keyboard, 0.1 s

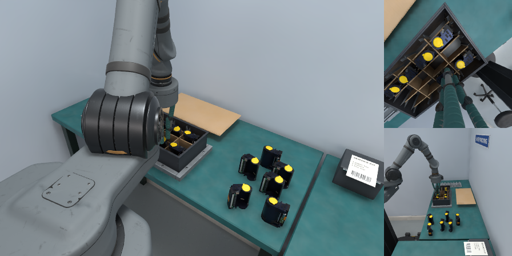R -77 521 675, 0 100 1, 81 1 -59, 21. Base. Camera 613, 2 58 81, 100 -4 0

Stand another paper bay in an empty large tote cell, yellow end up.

> z15
